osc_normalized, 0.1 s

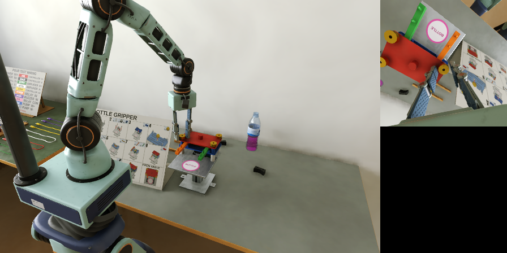R 368 -168 234, 0 1 -100, -75 66 1, 35. Base. Camera -457 -562 743, 81 35 -46, 40 -92 0

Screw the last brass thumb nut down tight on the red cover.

[0.000, 0.000, 0.000, -0.001, -0.007, 0.348, 0.49, 0.000, 0.000, 0.000]
